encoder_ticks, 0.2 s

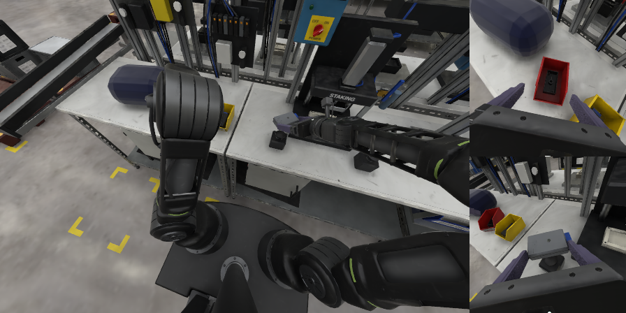R joints -38 6 -33 128 57 16 88, 545 -70 183, 58 50 -64, 64 -77 0, 95. L joints -59 39 -95 118 47 20 153, 538 442 153, 50 37 -79, 59 -81 0, 110. Torso joints 595. Camera 36 20 687, 48 15 -86, 30 -95 0
1612,2113,1671,3503,2699,2230,3050,95,1378,2497,969,3388,2581,2272,3792,110,595

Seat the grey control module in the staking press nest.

1626,2115,1658,3494,2710,2173,3088,90,1378,2496,969,3388,2581,2272,3792,110,595
